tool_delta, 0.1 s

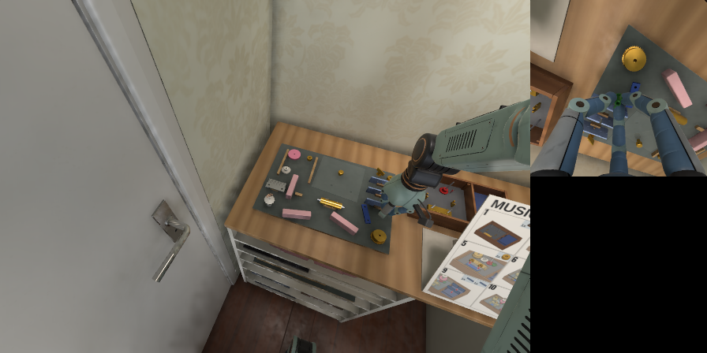R 349 623 320, 0 100 1, -94 0 34, 6, tips 0 -12 147, 9 6 146, -9 6 145. Base. Camera 699, 0 82 58, 100 0 0

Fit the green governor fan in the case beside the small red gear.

R471476461500501526494t500507497i497494498m501497499 B500500500
